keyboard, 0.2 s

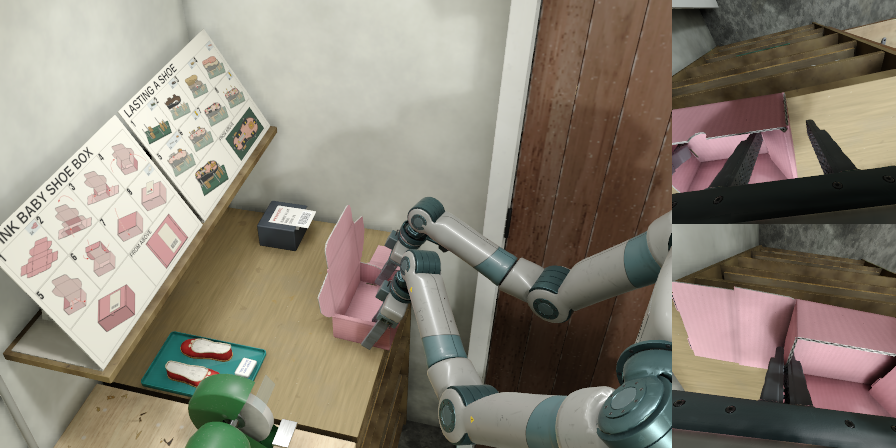R 70 1255 1322, -40 91 13, -30 0 -95, 3. L 41 1236 1125, -38 91 14, -34 0 -94, 68. Base. Camera 2159, -2 63 78, 100 4 0

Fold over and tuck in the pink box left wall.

R> x3 L> f1 x1
